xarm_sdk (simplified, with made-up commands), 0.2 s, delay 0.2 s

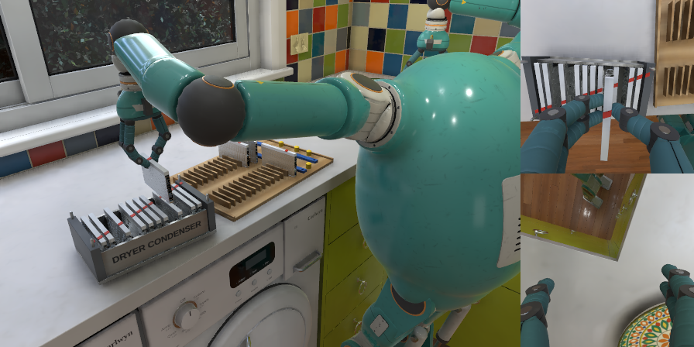R 311 -348 201, 1 1 -100, 84 54 1, 126, tips 0 -75 146, 12 74 147, -12 74 147. L 272 568 184, -1 1 -100, 12 -99 -1, 5, tips 0 12 145, 12 -10 147, -12 -11 146. Base. Camera -514 767 525, 77 -46 -45, -52 -85 -3
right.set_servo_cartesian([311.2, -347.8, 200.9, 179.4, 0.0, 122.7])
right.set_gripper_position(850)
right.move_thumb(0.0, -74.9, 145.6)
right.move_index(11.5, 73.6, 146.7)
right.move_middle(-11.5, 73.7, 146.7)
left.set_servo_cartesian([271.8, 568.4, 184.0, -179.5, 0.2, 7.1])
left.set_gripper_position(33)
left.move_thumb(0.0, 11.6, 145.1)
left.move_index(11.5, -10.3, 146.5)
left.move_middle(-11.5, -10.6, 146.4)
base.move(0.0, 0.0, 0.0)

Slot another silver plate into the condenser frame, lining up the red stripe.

right.set_servo_cartesian([311.1, -347.8, 201.1, 179.4, -0.1, 122.8])
left.set_servo_cartesian([277.3, 569.4, 155.9, -178.1, 4.7, 7.7])
left.set_gripper_position(0)
left.move_thumb(0.0, -0.6, 139.6)
left.move_index(11.5, -1.0, 142.7)
left.move_middle(-11.5, -2.2, 143.1)
